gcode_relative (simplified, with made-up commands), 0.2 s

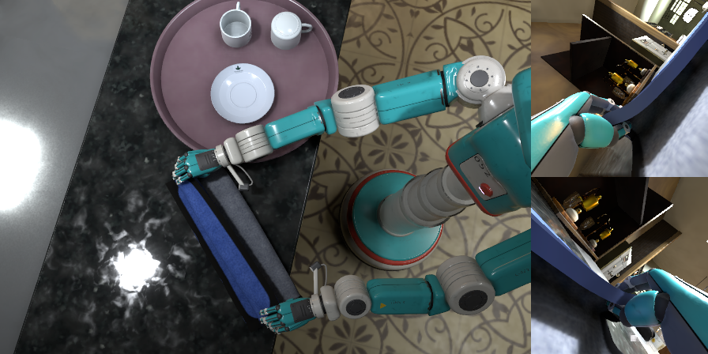R 584 -310 1042, 68 -15 -72, 70 -15 69, 1, tips 11 28 80, 14 39 83, 3 39 83, -8 33 80, -18 35 72. L 575 -3 1042, 68 -20 -70, -68 19 -71, 1, tips 10 -29 81, 14 -40 83, 2 -40 83, -8 -33 80, -19 -34 72. Camera 544 -55 1995, -11 -18 -98, -85 52 0

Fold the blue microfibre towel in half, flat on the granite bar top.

T1 G91 G1 X0.0 Y0.0 Z0.0 A0.0 B0.0 C0.0 S0.0
T2 G91 G1 X-1.3 Y0.7 Z0.4 A0.0 B0.0 C0.0 S0.0
